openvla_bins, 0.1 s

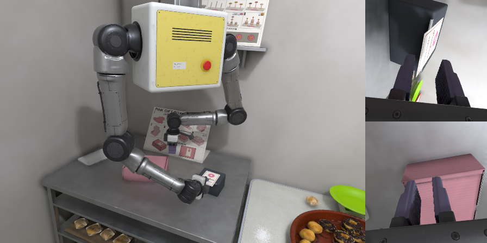R -56 157 1255, -5 94 34, -4 34 -94, 20. L 97 288 1069, 42 6 91, 20 -98 -3, 32. Base. Camera 722, 5 -94 -34

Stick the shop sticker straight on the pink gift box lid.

128 128 128 128 128 128 53 131 128 134 128 128 128 86 128 128 128
